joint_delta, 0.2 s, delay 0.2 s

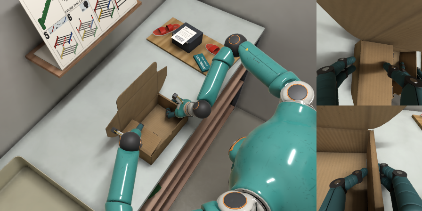R joints 103 52 -95 126 -147 90 16, 520 -123 27, 70 -14 -70, -6 -99 14, 6, tips 0 -11 143, 12 13 146, -12 11 146. L joints 86 71 -58 114 -99 59 -23, 538 122 95, 33 -42 -85, -3 -90 44, 63, tips 0 41 145, 12 -39 147, -12 -39 147. Torso joints 408. Base. Camera 121 565 1195, 32 -47 -82, -83 -56 0

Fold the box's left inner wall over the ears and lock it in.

R496502496500490494501494t500503499i500494498m500496498 L585431425492421637557502t500502500i500500500m500500500 B500500500
